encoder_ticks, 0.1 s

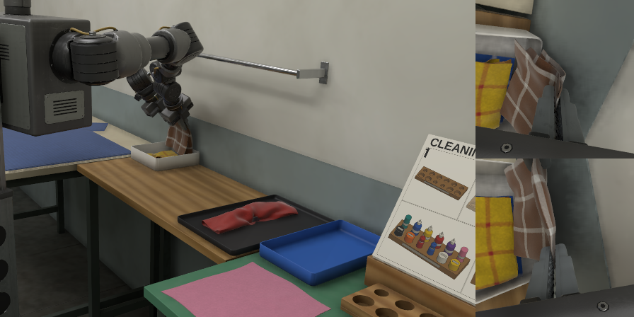R joints 96 -5 -125 65 -40 -17 -97, 733 17 146, 64 14 -75, 76 -22 61, 5. L joints 88 17 -107 63 -38 -9 28, 772 121 140, 56 -26 -78, 75 -23 62, 4. Torso joints 745. Base. Camera -811 -1273 598, 80 54 -27, 57 -82 5
3139,1994,631,2789,1592,1855,949,5,3051,2238,829,2764,1615,1949,2366,4,745,0,0,2048

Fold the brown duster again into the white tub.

3121,1994,645,2783,1587,1841,943,6,3038,2243,827,2770,1627,1939,2362,0,744,0,0,2048
